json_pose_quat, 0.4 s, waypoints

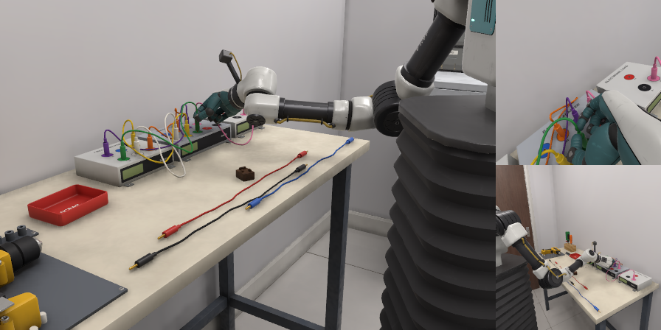R 575 -497 81, 81 7 -59, 9 -100 0, 0, tips 18 33 107, 19 53 108, 6 43 74, -10 40 66, -22 39 60. Base. Camera 377 740 390, 4 -94 -33, -100 -4 -1
{"arm": {"position": [0.575, -0.497, 0.081], "rotation": [0.020, -0.890, -0.038, -0.453], "gripper": 0.000, "thumb": [0.018, 0.033, 0.107], "index": [0.019, 0.053, 0.108], "middle": [0.006, 0.043, 0.074], "ring": [-0.010, 0.040, 0.066], "little": [-0.022, 0.039, 0.060]}, "base": [0.000, 0.000, 0.000]}

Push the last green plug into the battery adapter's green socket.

{"arm": {"position": [0.573, -0.496, 0.065], "rotation": [0.023, -0.894, -0.037, -0.447], "thumb": [0.019, 0.039, 0.104], "index": [0.020, 0.048, 0.105], "middle": [0.006, 0.043, 0.071], "ring": [-0.010, 0.040, 0.063], "little": [-0.021, 0.039, 0.057]}}
